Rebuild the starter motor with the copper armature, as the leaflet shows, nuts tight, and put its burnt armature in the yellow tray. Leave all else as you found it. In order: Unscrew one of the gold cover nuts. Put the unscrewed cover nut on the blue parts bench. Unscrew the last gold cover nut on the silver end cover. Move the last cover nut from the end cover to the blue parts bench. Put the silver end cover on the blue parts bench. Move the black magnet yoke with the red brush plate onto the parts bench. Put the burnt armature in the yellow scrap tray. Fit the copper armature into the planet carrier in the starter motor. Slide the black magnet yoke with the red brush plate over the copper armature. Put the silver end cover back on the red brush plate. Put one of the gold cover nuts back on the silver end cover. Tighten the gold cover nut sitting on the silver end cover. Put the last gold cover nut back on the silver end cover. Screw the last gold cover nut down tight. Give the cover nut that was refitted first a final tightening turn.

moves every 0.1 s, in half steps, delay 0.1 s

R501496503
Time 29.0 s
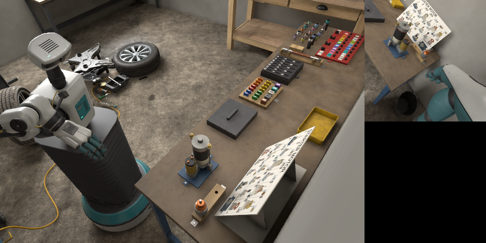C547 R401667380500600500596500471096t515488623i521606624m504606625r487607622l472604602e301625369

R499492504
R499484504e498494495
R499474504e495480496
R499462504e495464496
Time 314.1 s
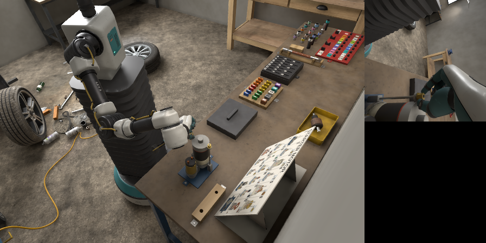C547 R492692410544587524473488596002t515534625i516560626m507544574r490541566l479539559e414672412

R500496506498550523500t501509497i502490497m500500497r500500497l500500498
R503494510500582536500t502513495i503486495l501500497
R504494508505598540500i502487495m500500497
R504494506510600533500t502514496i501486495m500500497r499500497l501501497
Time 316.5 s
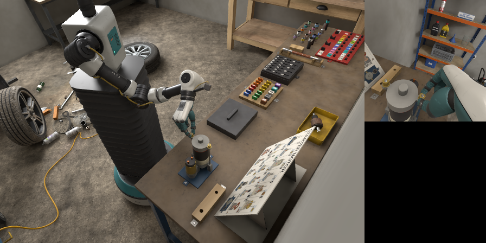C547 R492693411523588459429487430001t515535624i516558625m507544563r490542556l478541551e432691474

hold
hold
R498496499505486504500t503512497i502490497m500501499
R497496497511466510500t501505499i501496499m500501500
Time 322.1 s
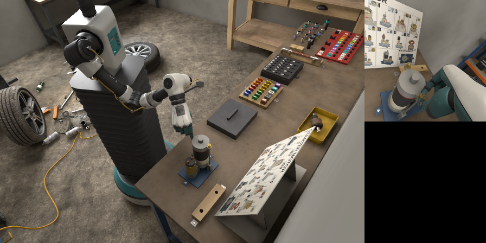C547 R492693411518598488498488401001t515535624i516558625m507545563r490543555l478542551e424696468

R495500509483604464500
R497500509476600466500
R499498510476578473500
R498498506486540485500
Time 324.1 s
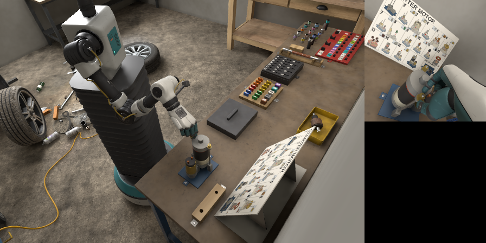C547 R492692410510599493570488430009t515530624i515564626m506544568r490542560l478540555e416699457

R497496501497412503500m500499504
R497498501497414501500m500499504
R499498502498418499500r500500502l500500502
R499498504496412501500m500501502
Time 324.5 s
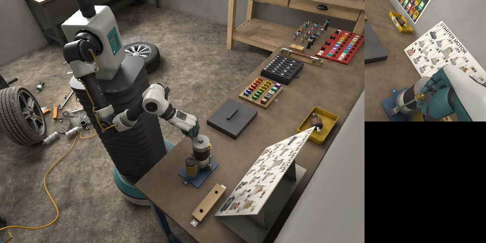C547 R492693410512599496598488487008t515530624i515564626m506542572r490539564l478540557e401695432

R499496502494404500500
R500496500489398496500r500501501l501500501
R500496500486398491500l501499501
R499496502491430490500
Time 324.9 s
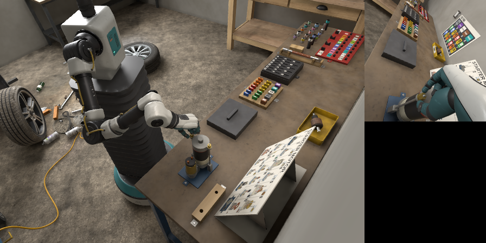C547 R492692411516599498577489563009t515530624i515564626m506543574r490540566l479540559e397680412

R499496502498470495500
hold
hold
R499498502500502500500t500503500i500496500
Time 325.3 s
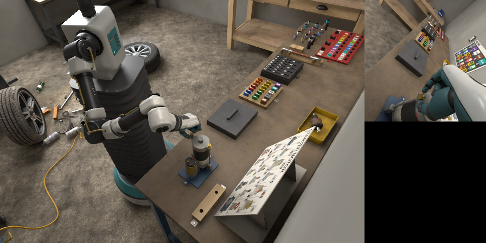C547 R492692411518598499568488573009t515530624i515564626m506543574r490540566l479539559e399679411

R500498500t500504500i501494500
R499498502500504500500i501494500
R499496502499506502500t500504500i501494500
R499496502501510503500i500499499
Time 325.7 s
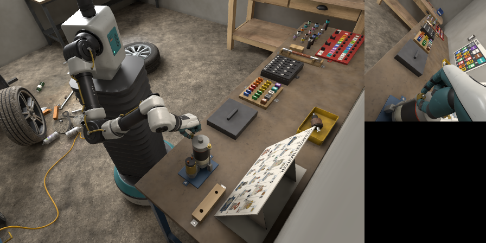C547 R492692411518598499569488571003t515534624i516560626m506543574r490540566l479539559e398679411

R499496502501518503500t500499500i500497499
R499498502503542503500t501506498i502490497m500500499r500500499l500500499
R501498503505566504500t502513496i503483495m500500497r500500497l500500498
R499498502506576502500t502518494i503479492l501500497
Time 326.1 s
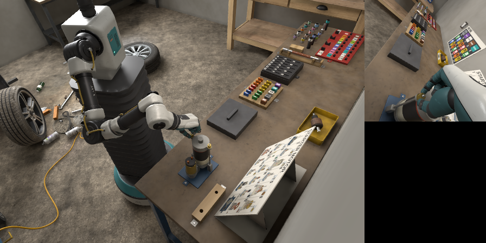C547 R492692411515599497587488548001t515535624i517558626m506544573r490540565l479539559e395682413

R499498504504580501500m500500497r500500497
R499498502502580501500i504479492m500500497r500500497l501501497
R499496502500580500500m500500497r500500497
R501496503496580501500m500500497r500500497l500500498
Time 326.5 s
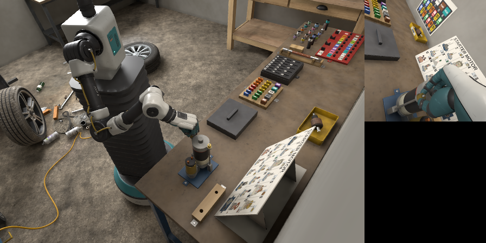C547 R492692410512599493599488499000t514536624i518558626m506544569r490540562l479540555e397690424

R501498504493578502500t503517494m500500497r500500497l500500498
R501498504495576502500
R499498502497578503500t507518493m500500497r500501498l500501498
R499498502499580502500
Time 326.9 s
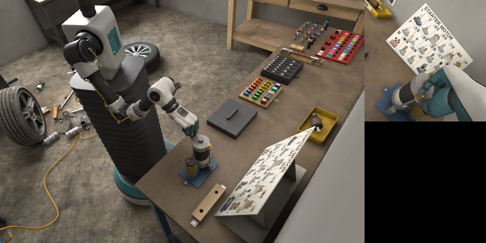C547 R492692411504599486579488440000t512536624i521556626m507544566r491540558l479540553e416699456

R499498502500580500500t509518493m500501497r499501498
R499498502501580498500
R499498502502578494500t509517494r499501499l500501499
R499496502501578490500
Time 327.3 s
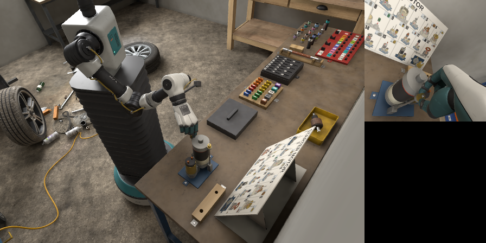C547 R492693411499599487539488409000t513536624i521556626m507545563r490541557l479541552e424696466

R497496501499576489500
R497496501501550492500t510518494i499480491r500502499
hold
R497498501500504500500t511518493
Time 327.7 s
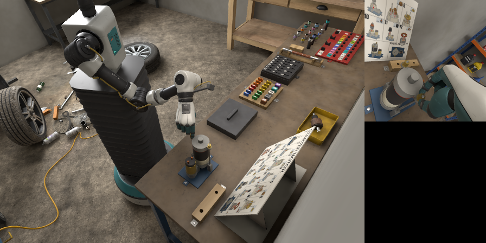C547 R492692411500599488496488401001t513535624i519556626m507545563r490543556l478542551e431691468

Rt511519493i502482492
hold
Rt507516495i501485494
R501496503t502506499i498493498
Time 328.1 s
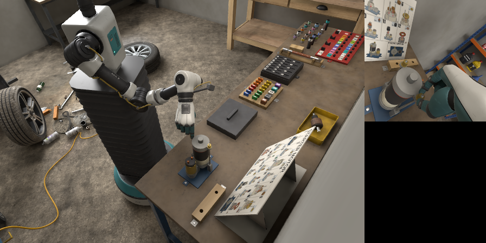C547 R491692411499599488495488401001t517534624i521556626m507545563r490543556l478542551e432691468

Rt498499500i497501500
Rt499497500i498503500
Rt500495500i499504500
Rt500493500i498508499m500499505r500499502l501498502
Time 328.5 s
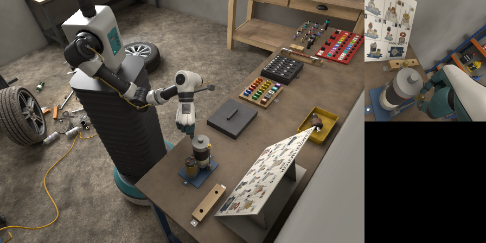C547 R492692411499599488496488401005t515531625i517559626m507545563r490543556l478542551e432691468

Rt500496500m500499506r500498506l500498505
Rt500499500i498504500r500499504l501498505
Rt500501500i499501500r500497504l500499503
Rm500500502r500498504l500500502
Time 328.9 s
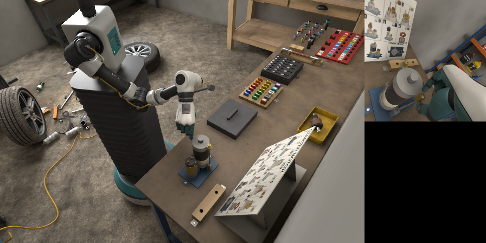C547 R492692411499599488495488401013t515527625i515566626m507544568r490541561l479539556e432691468

R499494502t500501500m500500502l500500502
R499486502m500500502
R499474504m500500502r500501502l501500502
R499460504m500500502
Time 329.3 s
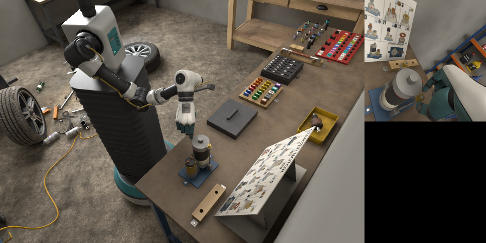C547 R492691410499599488495488401012t515528625i515566626m507543570r490539564l478539558e432690468

R499452504m500500502
R499466502m500500502l500500501
R499484502m499500502
hold
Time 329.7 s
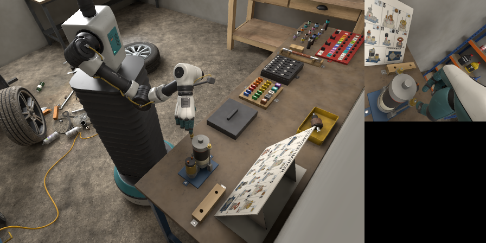C547 R492684411499599488496488401011t515528625i515566626m507543573r490540566l479539559e436687467

Rm500500501
R499496502500498500500
R505490498500482500500
R511484491500462500500
R515486486500448500500
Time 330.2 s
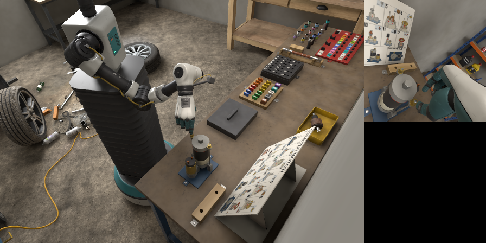C547 R493684410499599488501488401011t515528625i515566626m507543574r490540566l479539560e436688466

R516492484501442498500
R519494483499440497500
R519494483498442499500
R518496485500440500500
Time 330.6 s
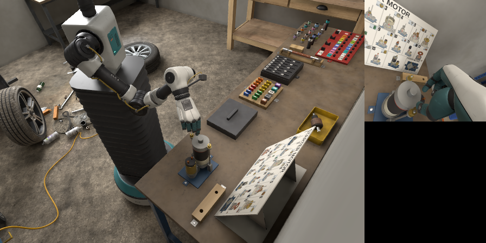C547 R497682406505599489540488409011t515528625i515566626m507543574r490540566l479539560e432690460

R518496485500440500500
R519496483501440498500
R519496483501442498500
R519496483501442498500
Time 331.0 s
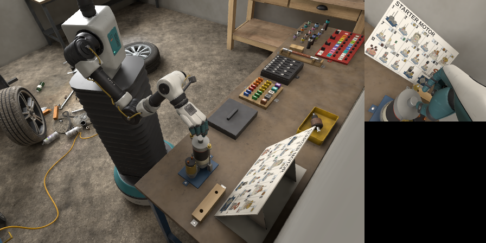C547 R501682403509599492575488435011t515528625i515566626m507543574r490540566l479539560e425690446

R519496483500440500500
R519498483500440500500
R520498484501440498500
R519502483503446499500
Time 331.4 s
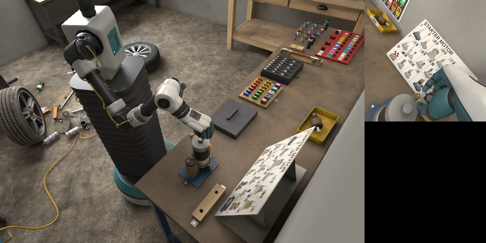C547 R506682399511599496596488473011t515528625i515566626m507543574r490540566l479539560e419686430

R515504486503454499500
R509502493501470498500
hold
hold
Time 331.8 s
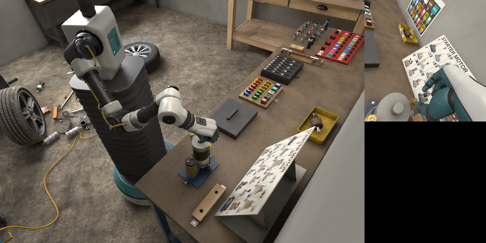C547 R509683396512599501599488506011t515528625i515566626m507543574r490540566l479539560e418679421

R499496504500500500500
hold
hold
R497518501500498500500t500501500i500499500
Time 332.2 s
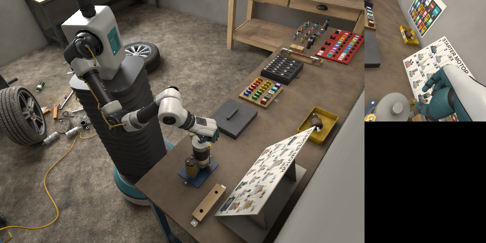C547 R509683396512599501599488507011t515528625i515566626m507543574r490540566l479539560e418679421

R497538501500494500500t501506499i501494499l500500499
R497542501t500501500i500499500l501500500
R499530502i499500500
R499518504i499501500
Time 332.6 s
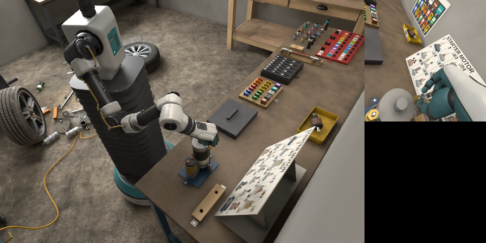C547 R509690395512599501599488510006t515531624i516563625m507543574r490540566l479539559e416681421

hold
hold
Rt500501500
Rt500505500i500496500
R499498502500502500500
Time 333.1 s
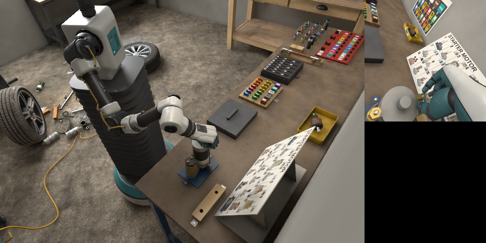C547 R509692395512599501599488509008t515530624i515563625m507543574r490540566l479539559e415682422

R499498502500504500500t500505500i500496500
R499498504500504500500t500505500i501496500
R499498504500508500500t500501500i500499500
R501498504500518500500t501507497i501493497m500500499r500500499l500500499
